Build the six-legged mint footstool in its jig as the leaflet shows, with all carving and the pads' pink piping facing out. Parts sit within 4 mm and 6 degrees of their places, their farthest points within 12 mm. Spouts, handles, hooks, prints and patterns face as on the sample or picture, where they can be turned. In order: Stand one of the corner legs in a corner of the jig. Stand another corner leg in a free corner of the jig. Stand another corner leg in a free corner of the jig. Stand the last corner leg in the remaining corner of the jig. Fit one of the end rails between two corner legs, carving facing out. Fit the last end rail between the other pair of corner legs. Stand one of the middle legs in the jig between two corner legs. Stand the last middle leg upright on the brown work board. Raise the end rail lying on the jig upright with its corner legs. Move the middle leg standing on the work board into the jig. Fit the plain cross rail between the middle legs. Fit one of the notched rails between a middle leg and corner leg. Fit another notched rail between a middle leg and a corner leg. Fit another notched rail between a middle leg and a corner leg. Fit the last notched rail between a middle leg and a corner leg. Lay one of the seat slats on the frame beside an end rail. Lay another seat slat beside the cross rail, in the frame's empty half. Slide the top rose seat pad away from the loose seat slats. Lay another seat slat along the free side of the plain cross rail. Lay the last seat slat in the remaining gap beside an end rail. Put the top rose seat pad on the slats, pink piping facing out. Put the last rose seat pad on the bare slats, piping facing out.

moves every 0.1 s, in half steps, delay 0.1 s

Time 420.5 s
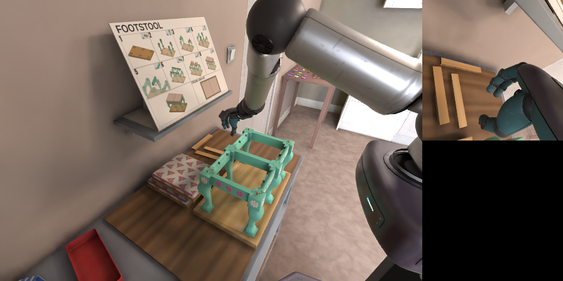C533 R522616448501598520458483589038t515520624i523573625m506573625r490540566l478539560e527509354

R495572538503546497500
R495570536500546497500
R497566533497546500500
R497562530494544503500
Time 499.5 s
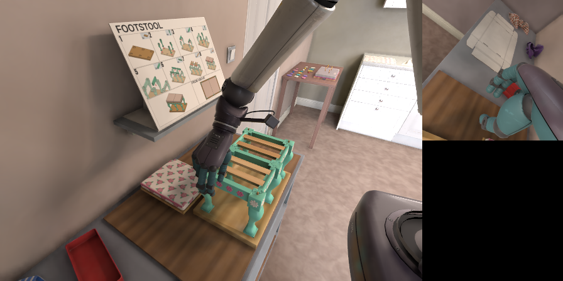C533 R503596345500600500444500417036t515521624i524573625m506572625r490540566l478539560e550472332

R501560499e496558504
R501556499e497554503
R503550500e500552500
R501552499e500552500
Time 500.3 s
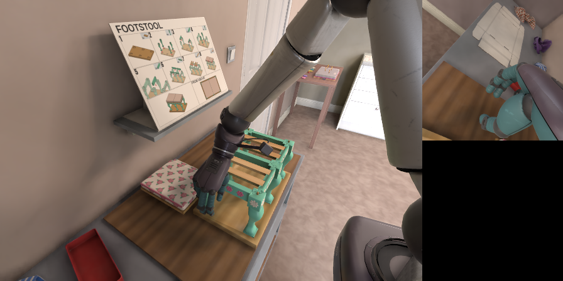C533 R503614345499600500444500417036t515521624i524573625m506572625r490540566l478539560e550491332

hold
hold
R488508486509502502500t500495500i500504500m500504500
R475514474519506506500t500493500i500507500m500507500
R462520465529510510500
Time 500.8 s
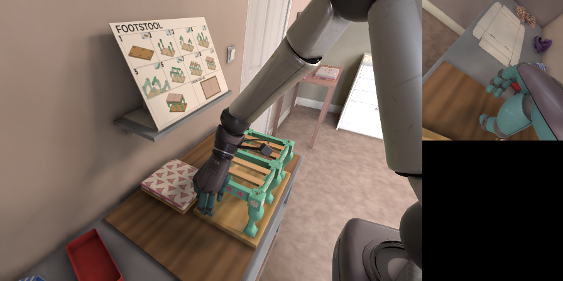C533 R503614345499600500443500418036t515521624i524573625m506572625r490540566l478539560e550492331

R456522465536512511500
R455522472540516512500
R455520481540518512500
R457520491540520510500
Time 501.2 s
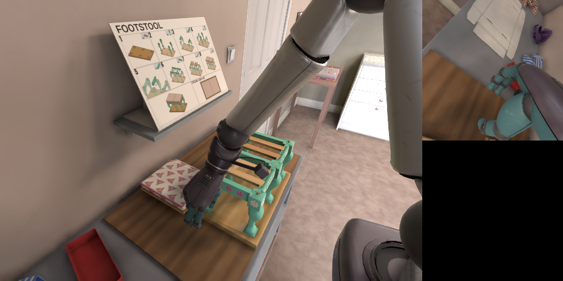C533 R495618340494598520437512423050t515515624i524579625m507579625r490540566l478539560e549489326

R459518498538520505500
R461518505537520501500
R461516510535520500500
R460516517535522497500
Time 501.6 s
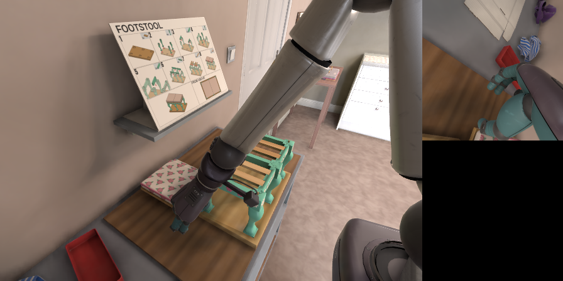C533 R488622340493591542428525435050t515515624i524579625m507579625r490540566l478539560e548489325

R460514523538522494500
R456516527538524491500
R453516530538524488500
R451520536538524486500
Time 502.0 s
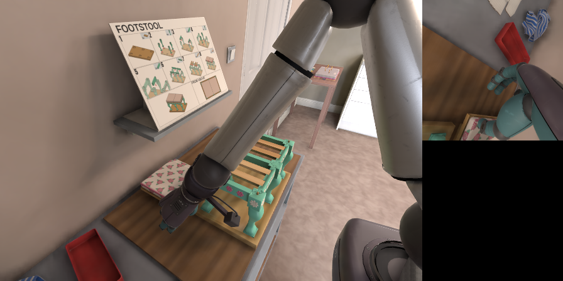C533 R481624344503580561422540452050t515515624i524579625m507579625r490540566l478539560e543494330

R449522540537522483500
R450524543537522480500
R450526546536520476500
R450530549534518472500
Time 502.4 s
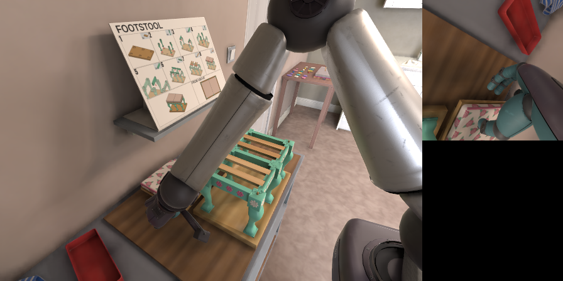C533 R472628351519564575421555473050t515515624i524579625m507579625r490540566l478539560e529502327

R450534549530516468500
R451538550525514463500
R453542549522512461500
R455544546517508458500
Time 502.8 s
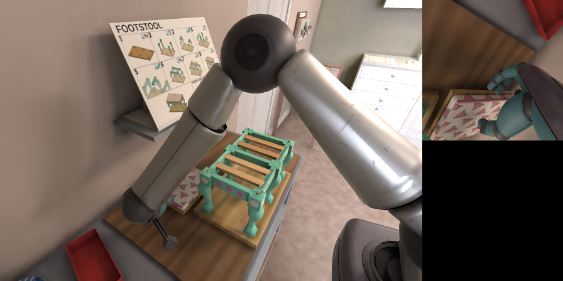C533 R465632359535546581429570490050t515515624i524579625m507579625r490540566l478539560e514516325

R459544541511506456500
R463544537504504455500
R469542531498500455500
R474538528494498456500
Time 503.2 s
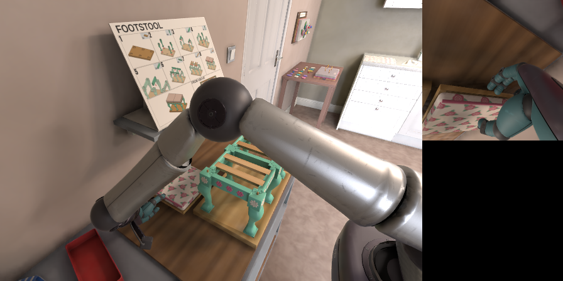C533 R457639367550526583452588502050t515515624i524579625m507579625r490540566l478539560e504537324

R480534525490496458500
R485528522487496461500
R491524519486496462500
R496516516487496467500
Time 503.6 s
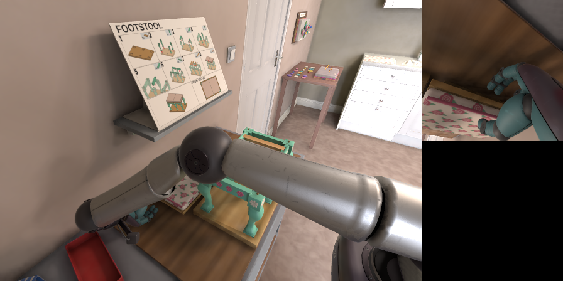C533 R453646372554516582476597497050t515515624i524579625m507579625r490540566l478539560e499557322

R502512513489496474500
hold
hold
Rm500503501
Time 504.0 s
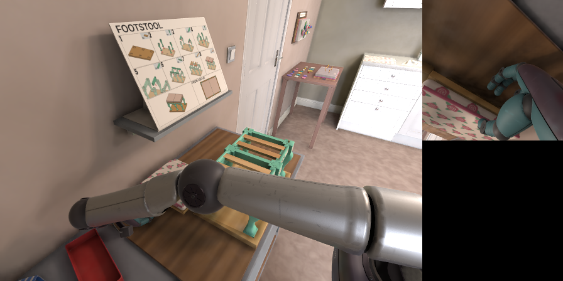C533 R451647373555514582491599490049t515515624i524579625m506578625r490540566l478539560e498570319

hold
Rm501504501
Rm501504500
R518506513505498494500
R531508528507498493500
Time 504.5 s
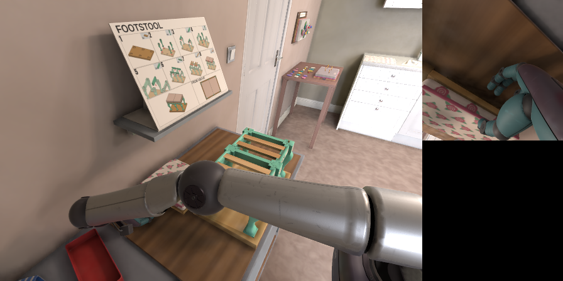C533 R451647374555515582491599488049t515514624i524579625m506578626r490540566l478539560e498571319

R542508543m501504500
R545508549507500493500m501505500
R543508550
R540508548
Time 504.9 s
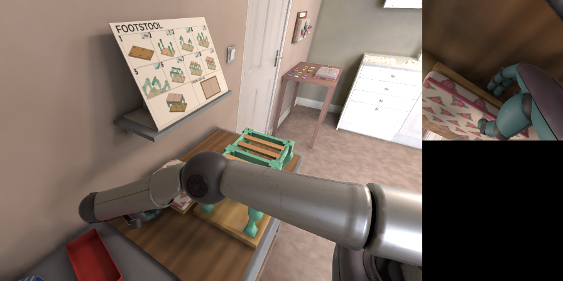C533 R455647379554513583493599489049t515514624i524579625m507578626r490540566l478539560e499568323

R537508542t500505500i500495500m500496500e515504525
Rm500495499
Rt500505500i500495500m499494499
Rt500504500i500495500m500495500
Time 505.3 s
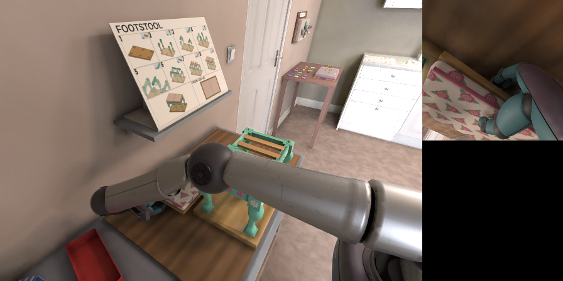C533 R459648385554512583494599489040t515518624i524575625m507572625r490540566l478539560e502566327

Rt500504500i500496500m500499500
Ri500496500m500502500
Rt500499500i500496500
Ri500496500m500502500
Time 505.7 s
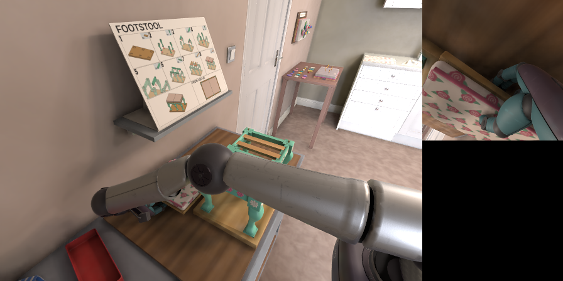C533 R460648385555511583495599490035t515520624i524571625m506570625r490540566l478539560e502567327

Rt501504500i500499500m500498500
Rt501515497i499494498m500494498r500500498l501500498
Rt502525493i499490497m500489496r500500497
Rt502527492i498488496m500488495l501500497
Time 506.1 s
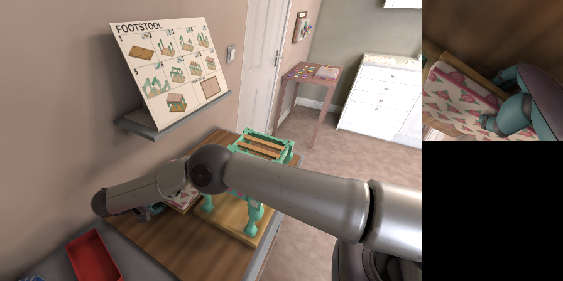C533 R460648385555511583495599490033t515521624i524569625m506569625r490540565l478539559e502567327

Rt503527492i498487497m499487496r500500497
Rr500500497l501500498
Ri499488497l500500498
Rr500500497l500500498
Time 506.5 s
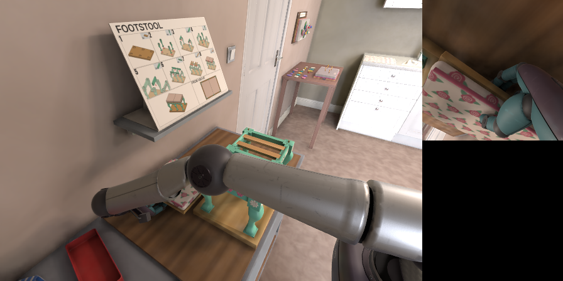C533 R460648385555510583496600491031t515522624i523568625m506568625r490540561l479540555e502567327

hold
Rr500501497l500501498
R501494501
R503474500510500495500
R501452499518500489500t502527492r499501499l500501498
R500434497523500486500
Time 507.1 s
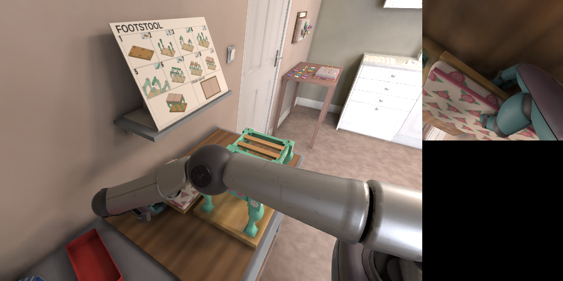C533 R460647385555509583496600492031t515523624i524568625m506568625r491541558l479541553e501567327

R498432496523500486500
R500452497516500488500r500501499l500501499
R501474499
hold
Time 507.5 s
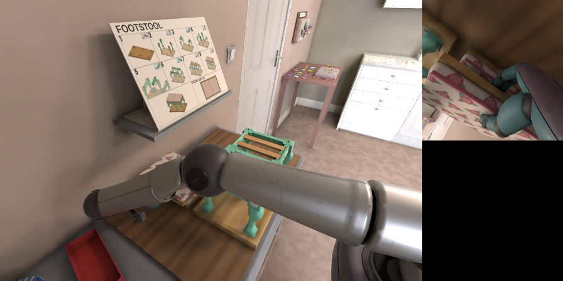C533 R460637385555495584503600504031t515523624i524568625m506568625r490542557l478542551e500564323

hold
hold
hold
R503498500503500500500
R499488501504498501500t502531490i498486496m500486494r500501499
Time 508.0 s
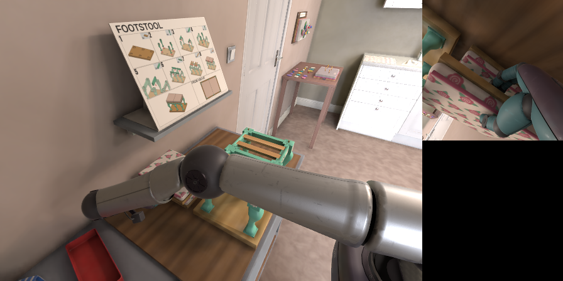C533 R460636385555493584505600505031t515523624i524568625m506568625r490542556l478542551e499565323

R490472502504496504500t502532489m500485494
R479450508504496504500
R464432516504496504500i499485496
R464420519
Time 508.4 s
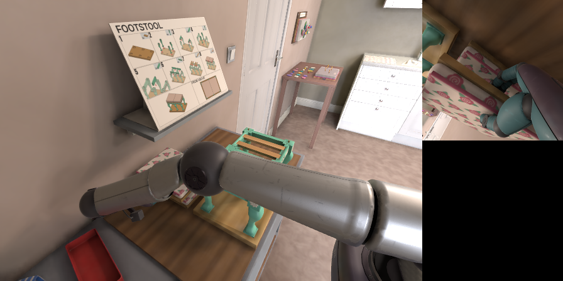C533 R458634385554492584503600507030t514523624i523568625m506568625r490543556l478542551e499562323

R474410517500502500500
R497406506497504497500
R524408495496504496500
R547418484497504494500e524394522
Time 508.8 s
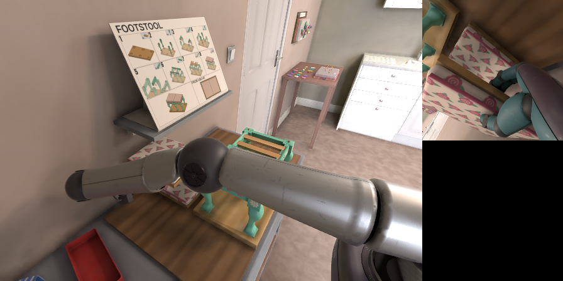C533 R453618388554493584502600507030t514523624i524568625m506568625r490543555l478542551e499558322

R565430476497506494500
R577442470496506496500
R582450464
R586456459496504499500
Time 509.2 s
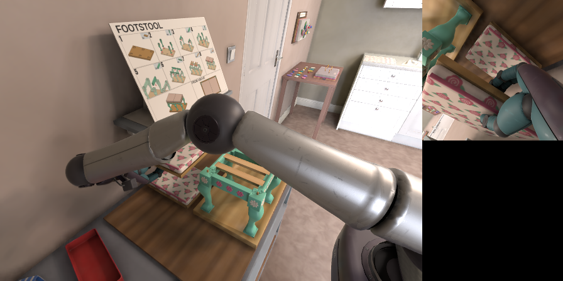C533 R462606385555494583505600504030t514523624i524568625m506568625r490543555l478542551e504538325

R589464456
R589470456497504500500e548418506
R590474455497504500500
R591478456497504500500
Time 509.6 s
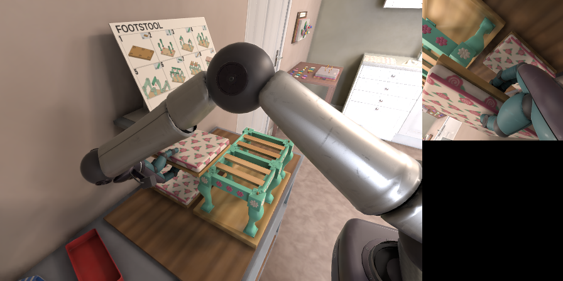C533 R476600378556496582505600501030t514523624i524568625m506568625r490543555l478542551e512521326

R591482453496504502500t504532489
R591486453
R591490453499502504500
R593496452499502504500e549448491
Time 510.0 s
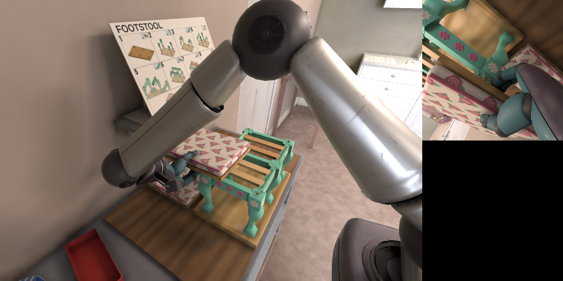C533 R491597370558498582505600499030t514523624i524568625m506568625r490543555l478542551e521509326

R593500452499502507500
R586508454499500507500
R575516460498500509500
R554518471499500507500
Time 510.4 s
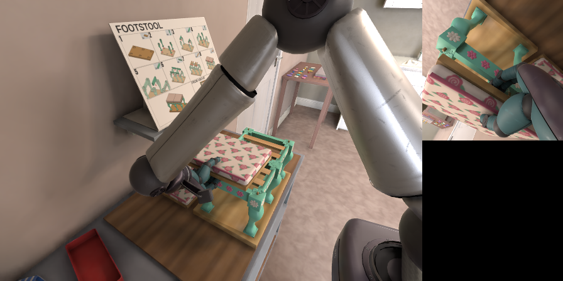C533 R507597362558501581501600498030t514523624i524568625m506568625r490543555l478542551e529500324

R532512483
hold
hold
hold
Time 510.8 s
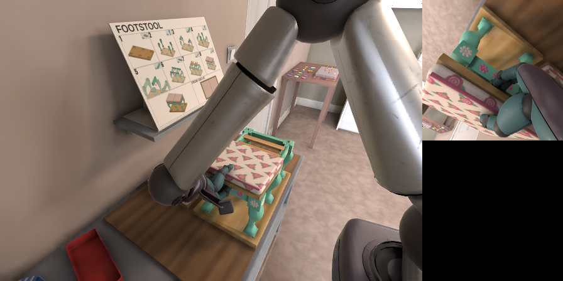C533 R513600359558504582497600497030t514523624i524568625m506568625r490543555l478542551e531497322

hold
hold
R503498503
hold
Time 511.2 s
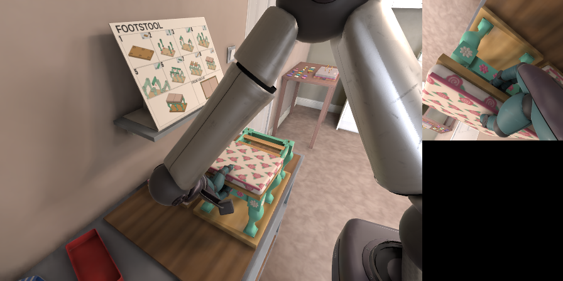C533 R514600359558504581497600497030t514523624i524568625m506568625r490543555l478542551e531497322

R503498503t505532489
hold
hold
R503504500
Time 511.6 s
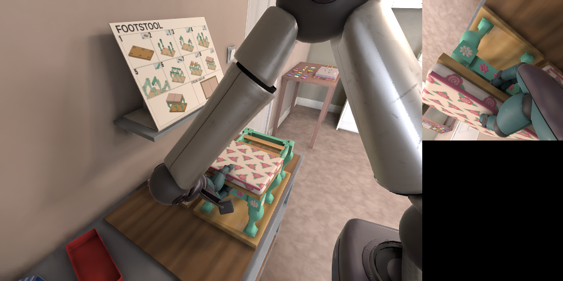C533 R514600359558504581497600497030t515523624i524568625m506568625r490543555l478542551e532497323

R500510500
R500516500
R500518500500502497500
R500522500
